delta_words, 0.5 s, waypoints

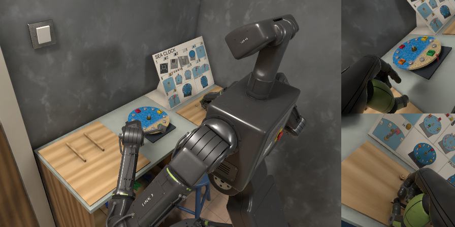R 275 851 1155, -5 100 4, -73 -7 68, 6, tips 18 32 107, 18 62 108, 6 43 74, -10 40 66, -21 39 60. L -50 764 811, 17 94 31, 30 25 -92, 15, tips 15 -26 124, 15 -68 125, 6 -43 74, -10 -41 66, -22 -39 60. Base. Camera 864, 6 61 79, 100 -9 0

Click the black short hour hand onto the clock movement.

R close 5t500504500i501493500m499500500r500500500l500500500 L down 1 close 1t500500500i499501500m499499499r500500499l500500500 B500500500
